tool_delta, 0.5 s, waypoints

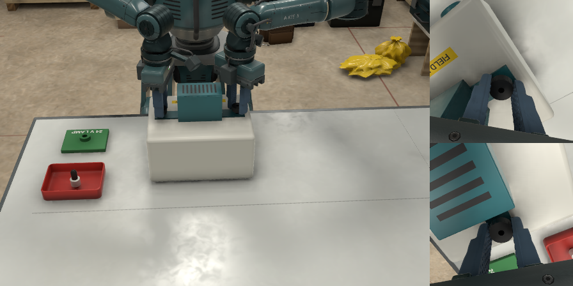R -122 644 1016, 0 100 0, -16 0 -99, 25. L 54 644 1026, -1 100 0, 72 0 -70, 25. Base. Camera 790, 0 59 81, 100 0 0

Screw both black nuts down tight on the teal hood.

R500500500500500394515 L500500500499500395515 B500500500
